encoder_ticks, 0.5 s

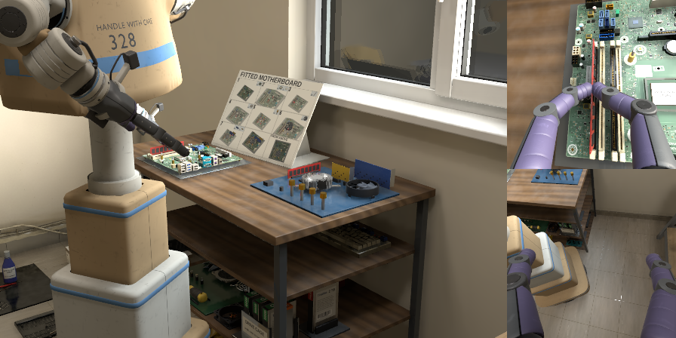R joints 24 89 -24 117 -52 34 153, 322 -312 370, 19 74 -65, 93 -35 -12, 126, tips 0 -74 146, 0 74 147. L joints -50 10 85 33 -42 18 100, -264 655 50, 21 65 -73, 90 -42 -11, 0, tips 0 7 145, 0 -5 146. Torso joints 627. Base. Camera 921 -1224 651, -39 87 -30, 91 41 -1
2320,3066,1778,3382,1453,2435,3789,126,0,-74,146,0,74,147,1480,2159,3011,2427,1567,2256,3188,0,0,7,145,0,-5,146,627,0,0,2048

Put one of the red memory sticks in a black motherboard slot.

2322,3065,1780,3386,1453,2432,3793,126,0,-74,146,0,74,147,1488,2208,2963,2332,1590,2316,3188,0,0,-12,135,0,24,128,627,0,0,2048
